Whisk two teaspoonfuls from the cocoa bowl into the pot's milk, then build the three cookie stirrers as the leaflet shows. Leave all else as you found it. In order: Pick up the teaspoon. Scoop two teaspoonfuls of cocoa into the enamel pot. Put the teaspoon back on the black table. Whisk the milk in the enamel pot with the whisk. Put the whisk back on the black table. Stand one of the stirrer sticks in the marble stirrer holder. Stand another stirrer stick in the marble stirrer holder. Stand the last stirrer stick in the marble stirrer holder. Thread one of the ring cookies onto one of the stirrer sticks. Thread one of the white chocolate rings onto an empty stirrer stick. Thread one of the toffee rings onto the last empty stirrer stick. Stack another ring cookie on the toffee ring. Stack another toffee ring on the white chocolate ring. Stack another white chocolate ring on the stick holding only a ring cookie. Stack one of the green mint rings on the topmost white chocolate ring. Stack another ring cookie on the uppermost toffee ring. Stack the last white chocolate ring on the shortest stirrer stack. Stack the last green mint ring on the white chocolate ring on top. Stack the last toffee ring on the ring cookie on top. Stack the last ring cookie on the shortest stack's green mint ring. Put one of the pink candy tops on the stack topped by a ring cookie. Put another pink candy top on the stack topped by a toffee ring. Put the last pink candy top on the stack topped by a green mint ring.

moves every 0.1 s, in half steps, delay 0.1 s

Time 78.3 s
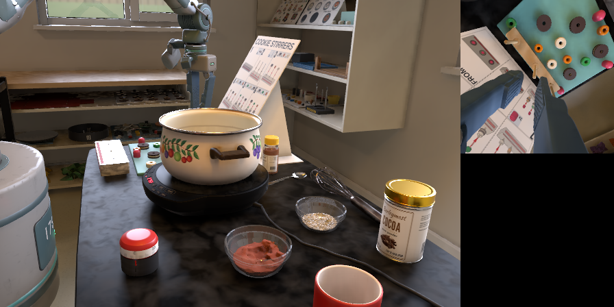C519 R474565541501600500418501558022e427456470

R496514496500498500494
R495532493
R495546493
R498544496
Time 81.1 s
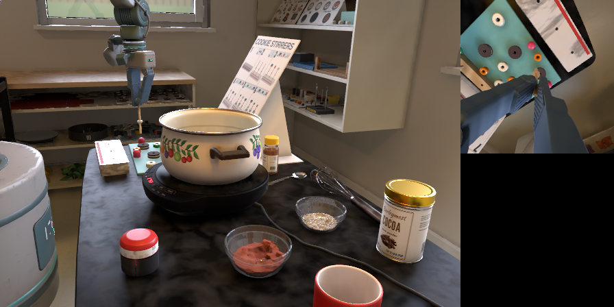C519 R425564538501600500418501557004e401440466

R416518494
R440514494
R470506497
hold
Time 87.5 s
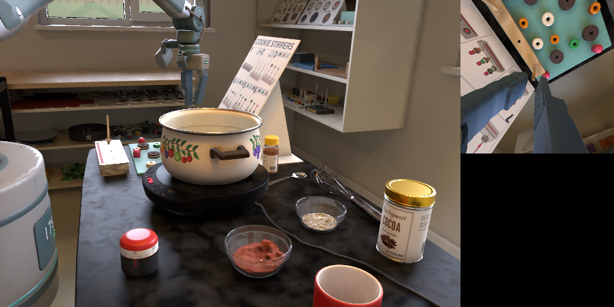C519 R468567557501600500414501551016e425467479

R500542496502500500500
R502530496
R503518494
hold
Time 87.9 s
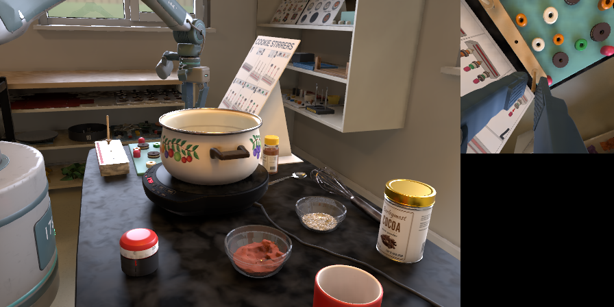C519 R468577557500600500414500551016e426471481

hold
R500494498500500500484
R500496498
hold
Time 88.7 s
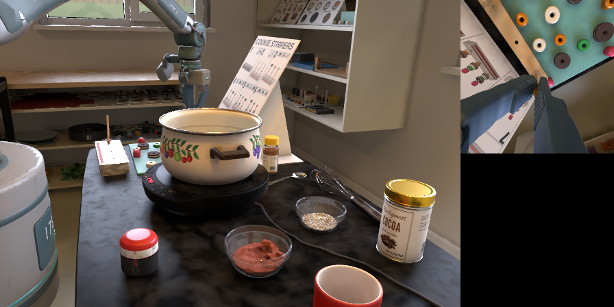C519 R469577556500600500414500551004e426471481

R500462496
R498446496
R491444491
R471444467
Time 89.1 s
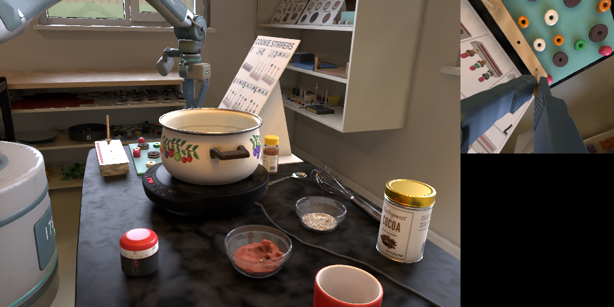C519 R469570556500600500414500551004e425467479

R448450440
R432464421
R426478416
R424492414
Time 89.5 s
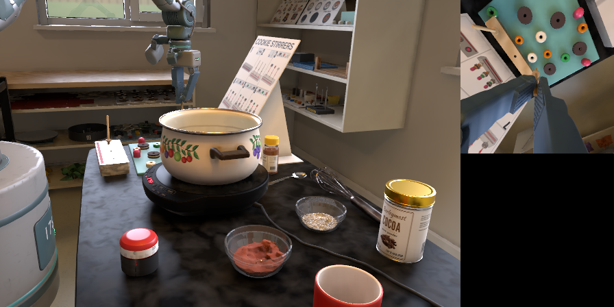C519 R460562546501600501414500551004e419453471

R423500412
R423506412
R424508414
R424512414
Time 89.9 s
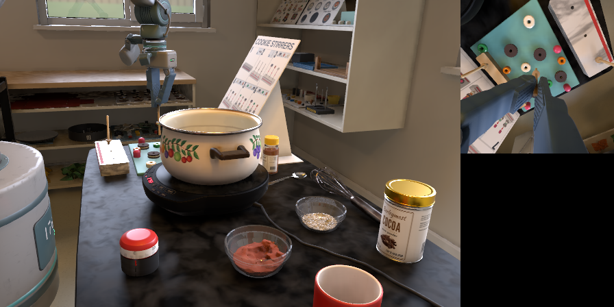C519 R445562529501600501414500551004e411439460

R424516414
R428518418
R435520425
R450516441
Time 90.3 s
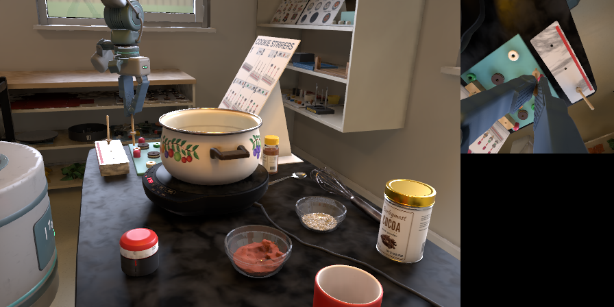C519 R430565512501600501414500551004e403431452

R464512458
R482504478
hold
R498498498
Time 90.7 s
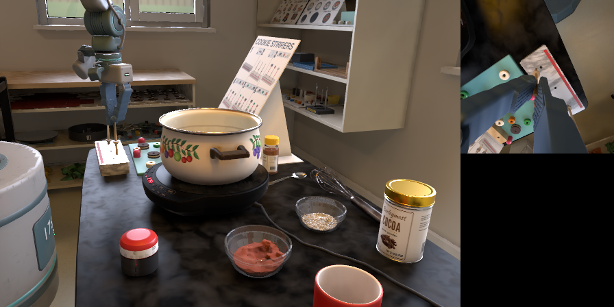C519 R422569503500600500414500551004e400429448

hold
hold
R498496498
R496498498
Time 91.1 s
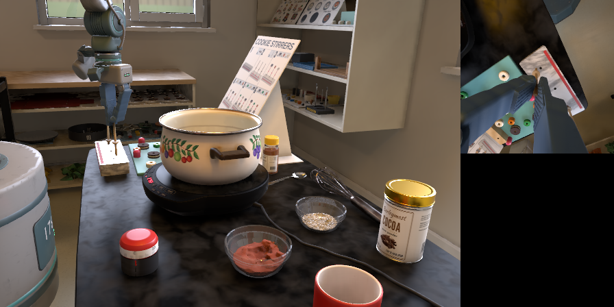C519 R422569503500600500414500551004e400429448

R494502499502500500500
R490504501
R490506501502500500500
R490506501502500500500
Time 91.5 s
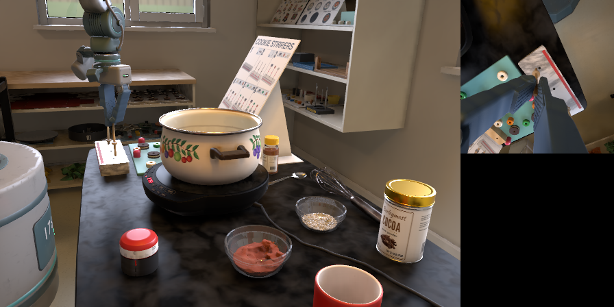C519 R420569504500600501414500551004e400429449

R492506499
R494506497
R498508498
R498508498
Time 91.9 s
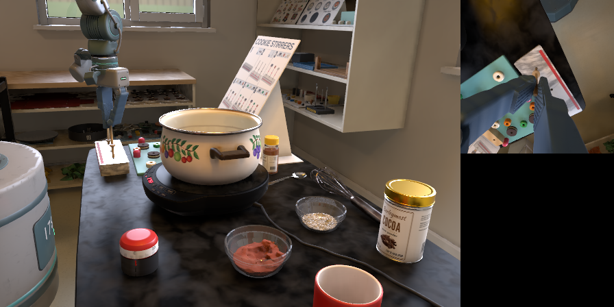C519 R419571504500600501414499551004e400430450

R500508498
R498508498
R498510498
R498510498
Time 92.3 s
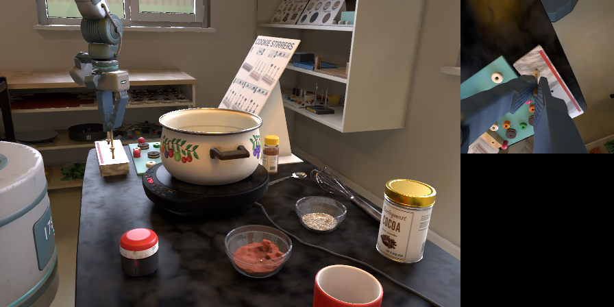C519 R419574504500600501414499551004e401431452

R500510498
R500508498502500500500
R498506498
R498506498
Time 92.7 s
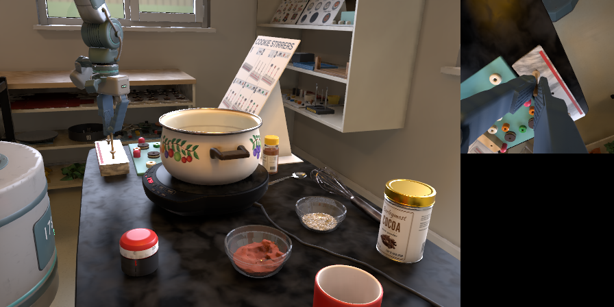C519 R419576504500600502414499551004e401432453

R498506498
R500506498
R500506498
R498504498
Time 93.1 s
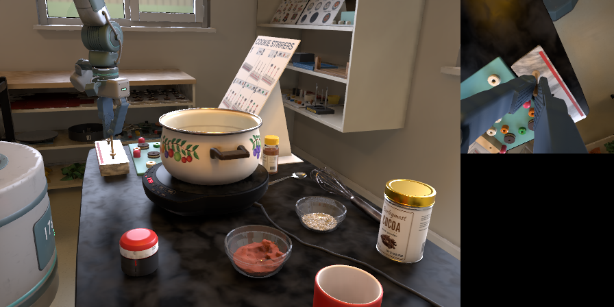C519 R419578504500600502414499551004e402433454

R498498498
hold
hold
hold
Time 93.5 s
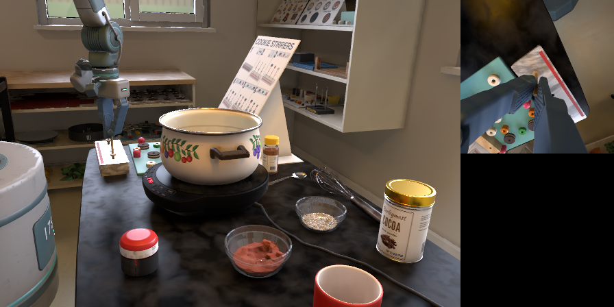C519 R419578504500600502414499551004e402433455

hold
hold
R498498498500500500510
R498498498500500500507
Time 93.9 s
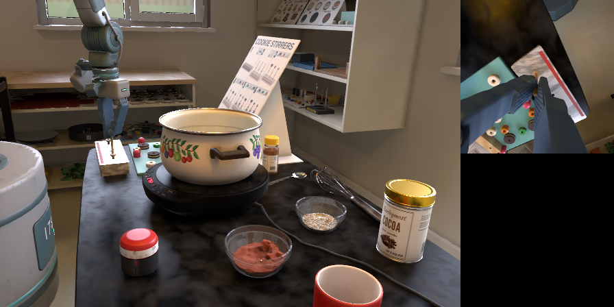C519 R419578504500600502414499551004e402433454

hold
hold
R498492498
R496478500
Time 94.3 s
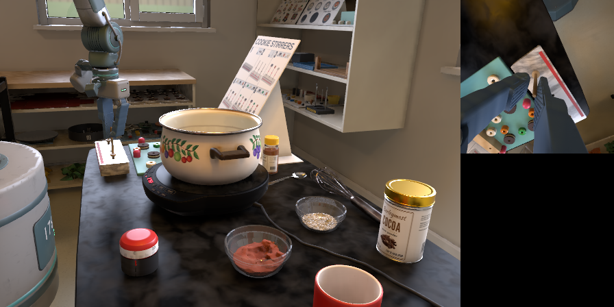C519 R419578504500600502414499551013e401432454

R498458502
R506434505
R525424509500502500509
R559434516498506500500
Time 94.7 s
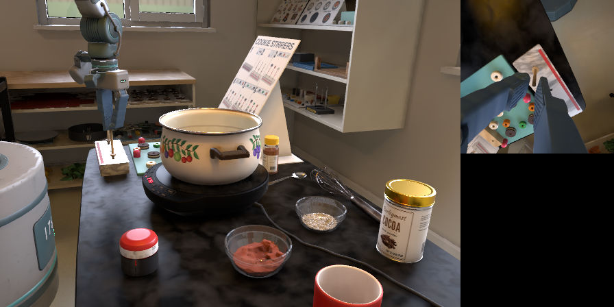C519 R419570505500600502414499551013e400429450

R590454527498508500500
R607472533498508500500
R609484535498508500500
R609494533498508500500
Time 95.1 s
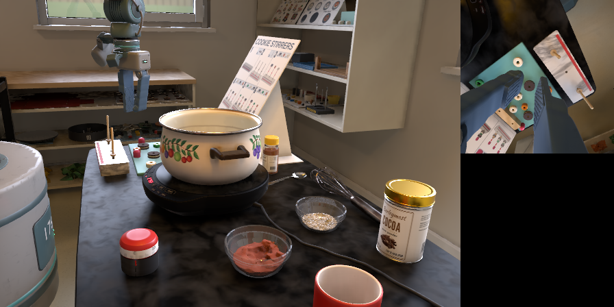C519 R435560510500600501416499555022e405429447

R609502533500508498500
R609506533500510498500
R607510533500510498500
R601514532500508498500
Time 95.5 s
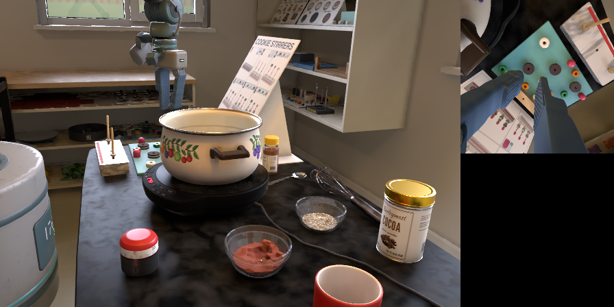C519 R461561518499600500421499561022e420440456

R590518529500506498500
R566514521500504498500
R543510512500504498500
R518502504
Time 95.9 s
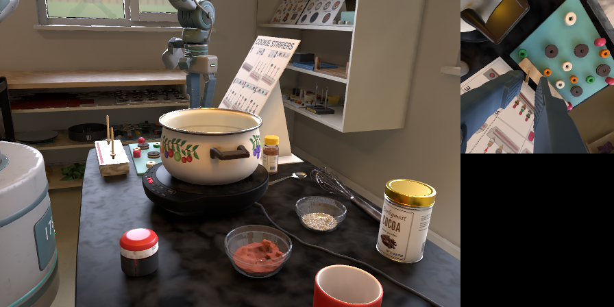C519 R476564523499600500423499564022e427447460

hold
hold
hold
R498516498500500498494
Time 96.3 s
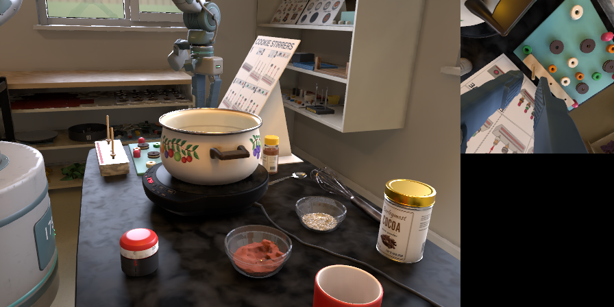C519 R479565524500600500424500564022e429449461

R498534498
R498548498
R500544496
R503538494
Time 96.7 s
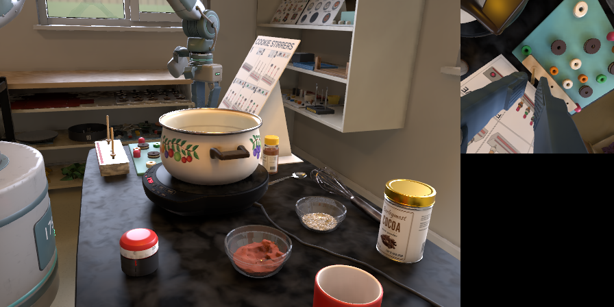C519 R479572524500600499424500564016e431452463

R503526494
R502512496
hold
hold
